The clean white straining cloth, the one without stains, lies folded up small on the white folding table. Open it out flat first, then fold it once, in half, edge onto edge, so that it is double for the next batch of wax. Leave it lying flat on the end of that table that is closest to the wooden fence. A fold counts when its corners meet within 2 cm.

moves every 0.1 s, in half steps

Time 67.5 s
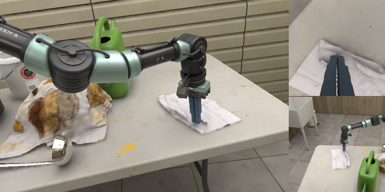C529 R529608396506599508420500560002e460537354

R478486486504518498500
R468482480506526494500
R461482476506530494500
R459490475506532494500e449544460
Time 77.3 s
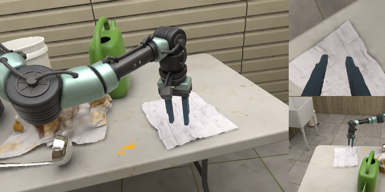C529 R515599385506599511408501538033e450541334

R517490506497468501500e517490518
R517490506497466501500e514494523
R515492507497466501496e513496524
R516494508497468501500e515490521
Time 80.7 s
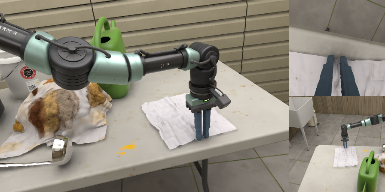C529 R531612381500600500405500470005e461535354

hold
R500502500499500502503
hold
hold
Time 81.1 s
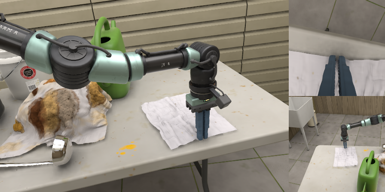C529 R531612381500600499405500470005e462535354

hold
R498502499500500500495
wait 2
R500502500
hold
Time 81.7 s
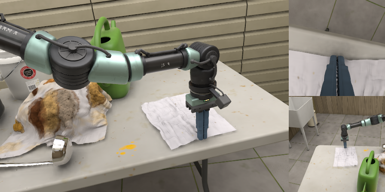C529 R530612381500600499405500470001e462535354

hold
R499498502
R498488503
R499480506498502499500
R499476506
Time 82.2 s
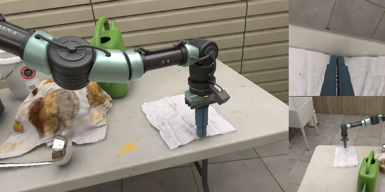C529 R530609382500600499404500471001e462535353

R499482506498500499500
hold
R499498502
hold
R500500500
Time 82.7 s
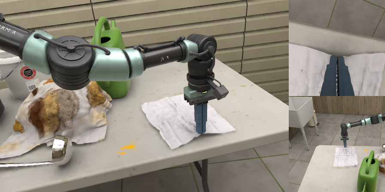C529 R530607382500600498404500471001e462534352

hold
R499492506
R496476514498500499500
R492454528494500499500
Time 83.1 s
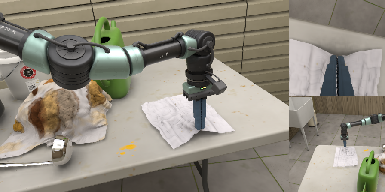C529 R529603385501600497404500471001e462534352

R488436539491500499500
R484430553490500497500e512484519
R480436563489500495500e512486531
R477444568488500497500
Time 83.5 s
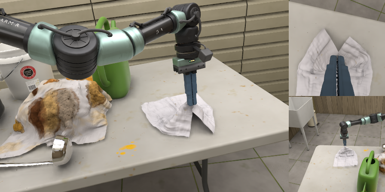C529 R526589397504599489404500471001e464530356

R478452575488500497500
R476472579486500496500
R473496582484500495500
R475522580486500496500e496502584
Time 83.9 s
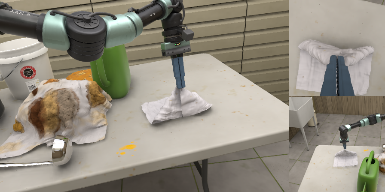C529 R520585414507597478404500470001e467526369

R478542575488500497500
R477556568490500494500
R480562563493500489500
R484560553496500488500
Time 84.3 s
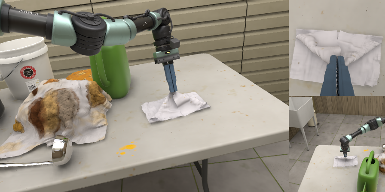C529 R515597429512595471404503471001e463528386

R488548539498500492500
R493530524500500493511
hold
R501502503
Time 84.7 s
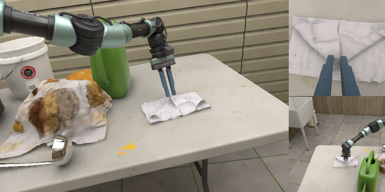C529 R514602433516594470405507471012e460530392

hold
R500500500502500501512
hold
hold
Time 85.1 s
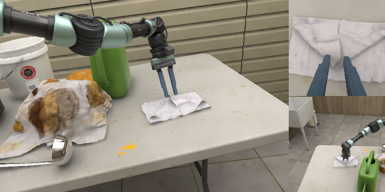C529 R514602433516594471405507471024e460530392

hold
R500492500
R500476500
R500462500
R500458500
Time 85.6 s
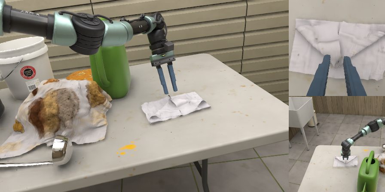C529 R514598433516594471405507471024e461529390

R500468500e502498497
hold
hold
hold
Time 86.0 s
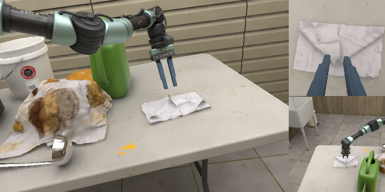C529 R514594433515594471405507471024e462528390

hold
R502502492506506501497
R505504484515514502500
R507506476523518505496
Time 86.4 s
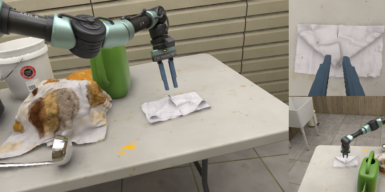C529 R515594431513597477403508478017e462530386

R509508473526520507492
R509508470526522507500
R508508472526524507497
R510508471526522507500
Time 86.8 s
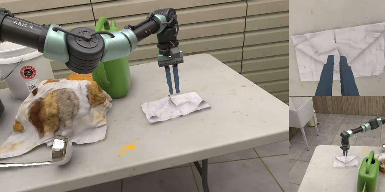C529 R517596425506600496400505496010e462535374

R509508470527522505500
R509510470526522504500
R508510472526522504496
R509514473527524502500
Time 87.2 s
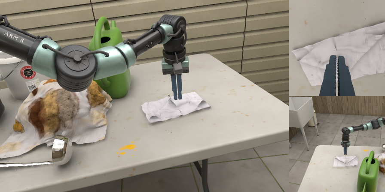C529 R519598418503599515401501514003e459541363

R511518474526524499500
R513520475525522497500
R513524475525522494495
R512530479523522493500
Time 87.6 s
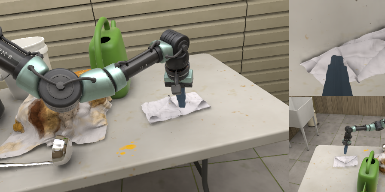C529 R521603413511594533405500531000e451549354

R513536489520520494500
R513536506512512496500
R512532519
R514518532
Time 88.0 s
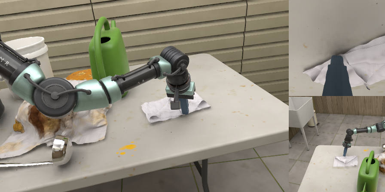C529 R524610415515591539407500538000e447553354

R516504540500500500500
R519498546e530472523
R521496550
R523496554
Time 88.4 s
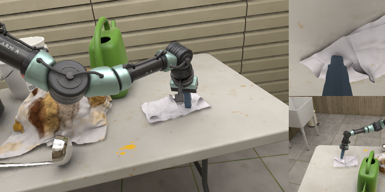C529 R529610425515591539407499538000e454547360

R524496561
R525496562503500495500
R525496562506500490500
R524498561510500483500
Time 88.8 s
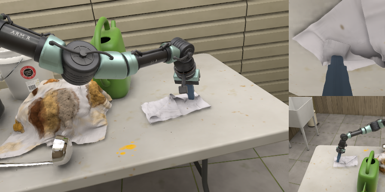C529 R534609439520589542407503538000e459541371

R525498562515500476500
R525500562516500474500
R525498562516500474500
R524492561515500476500
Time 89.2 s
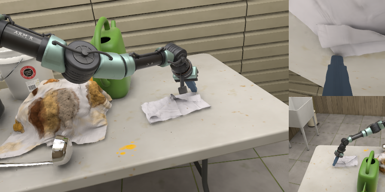C529 R540609453535578551409516539000e457542377

R522484556512500479500
R512466526501492494500
R501454491488484509500
R490458466481478512500
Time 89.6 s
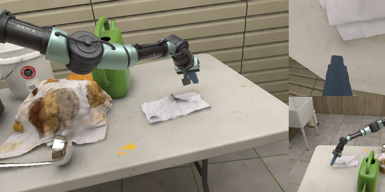C529 R541601456533579552407518531000e459538380

R486468454479474511500
R483476450480472509500
R482478449482470510500
R482484449483470508500e510478495
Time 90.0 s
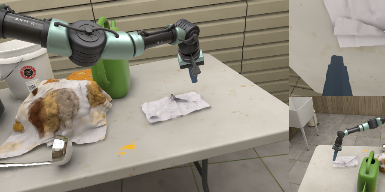C529 R538596445516588546401514507000e463532377

R482488449482470506500e508484495
R479494450484468504500
R480496448485468505500
R480498448485468505500
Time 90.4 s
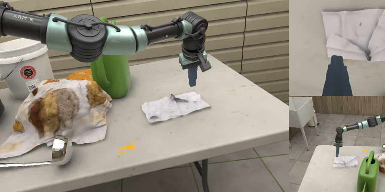C529 R533594434503593537402510482000e465529375

R480500448485468502500
R479500450486468503500
R480498448486468503500
R479498450486468503500
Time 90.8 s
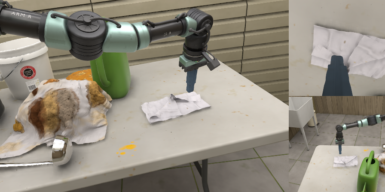C529 R529594423493596527410505458000e466526372

R479500450486468503500
R482500456487472502500e498504487
R486500466490478501500
R492500479495488501500
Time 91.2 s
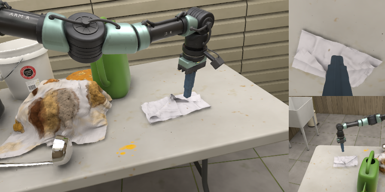C529 R525594414488598517419500441000e466527369

hold
hold
hold
R497510498504492498500
R494518494509482496500
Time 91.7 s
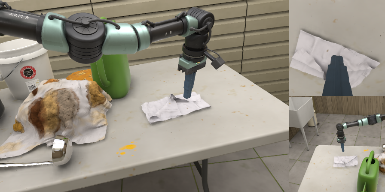C529 R525595413488598517421501439000e466528368

R494526491512476496500
R492528493513472494500
R489532491515470495500
R490532489515470495500
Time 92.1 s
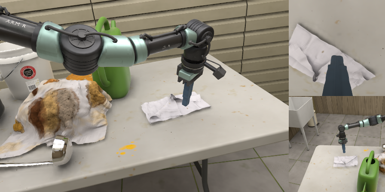C529 R523601412487596524435511424000e464532363

R488536493512474496500
R481540500507478497500
R475536506500482500500
R472526511495488504500
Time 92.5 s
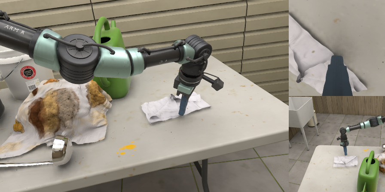C529 R519609411484595527450516415000e462536362

R466512514491490506500
R461502514488492509500
R457498513487498506500
R455498517486506501500e482528487
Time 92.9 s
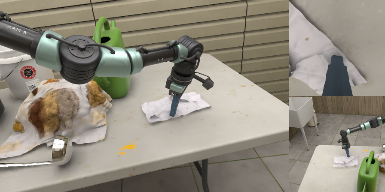C529 R511610414479596518454506412000e461537364

R452500518485510493500
R452500518484516488500
R455500520486522489500
R459500524487526490500
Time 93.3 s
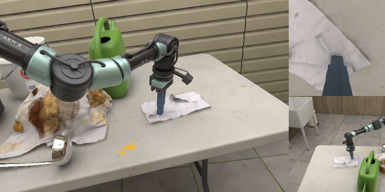C529 R501610418487599509444500417000e456545359

R467500524491530492500
R473502526494532494500
R476502528494532494500
R476502532495532497500
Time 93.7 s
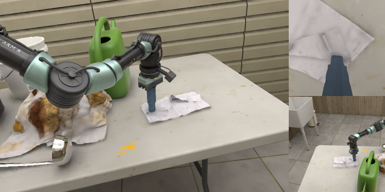C529 R494610424495600505426500433000e453549360

R476500539498532499500
R476500547500530500500e490512532
R476500551502528501500
R479502553503526502500
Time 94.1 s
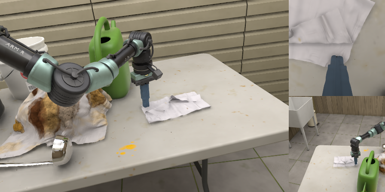C529 R489610434496600506413499452000e451551367

R482500552506522501500
R483496551508516502500
R493472542508514502500
R510450530506514501500
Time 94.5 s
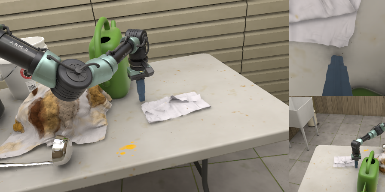C529 R486608445496599511407500464000e451550372

R542448504503516502500
R568456480502516501500
R580462469500516500500e524468498
R584466467501516498500e523468500
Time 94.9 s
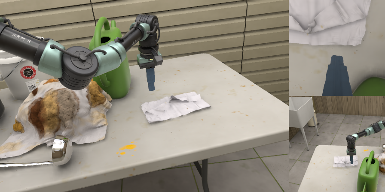C529 R499598442496599513403500476000e457544373

R585476465502516497500e520468498
R587486461503518495500e518470497
R587496461504520493500
R587502461503520490500
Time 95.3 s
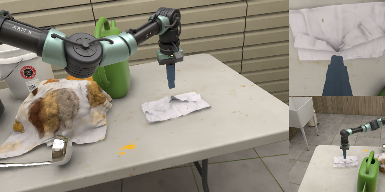C529 R517594434501599516401503490000e461537373

R587502461503520490500
R586502463505520491500
R570502470505516491500
R548502478501512494500
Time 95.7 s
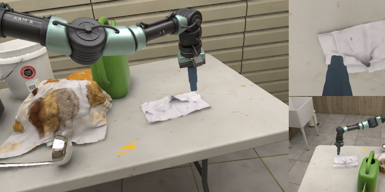C529 R535595426509598518400509504000e465530375

R525500490500506496500
hold
hold
hold
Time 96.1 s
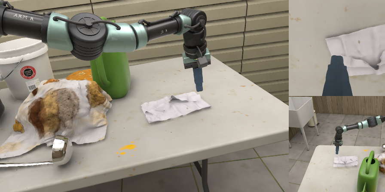C529 R538595425512598518401511507000e465528376

R485504493496492502500
R470506489492482502500
R457508486489474503500
R451510484488468504500
